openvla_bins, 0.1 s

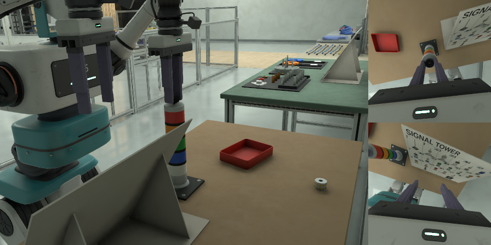R -181 -43 687, 4 94 33, -31 32 -89, 76. L -29 -70 902, 3 94 33, -58 29 -76, 29. Base. Camera 1265, -4 -94 -33

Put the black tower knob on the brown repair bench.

128 128 128 128 128 128 151 129 128 128 126 89 115 46 128 128 128
